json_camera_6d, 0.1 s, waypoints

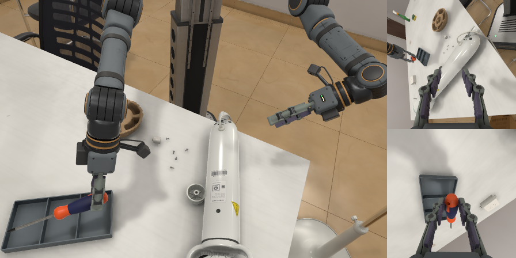R -219 153 591, -25 86 45, 32 51 -80, 31. L 226 -23 699, -80 38 46, 52 9 85, 50. Camera 683, 9 -66 -74
{"right": {"position": [-0.219, 0.153, 0.591], "rotation": [0.913, 0.052, 0.405, 0.323, 0.513, -0.795], "gripper": 0.031}, "left": {"position": [0.226, -0.023, 0.699], "rotation": [-0.280, -0.922, 0.268, 0.525, 0.087, 0.847], "gripper": 0.050}}

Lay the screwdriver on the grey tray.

{"right": {"position": [-0.249, 0.159, 0.629], "rotation": [0.909, 0.203, 0.363, 0.204, 0.543, -0.815], "gripper": 0.000}, "left": {"position": [0.227, -0.022, 0.699], "rotation": [-0.272, -0.924, 0.269, 0.526, 0.092, 0.845], "gripper": 0.050}}
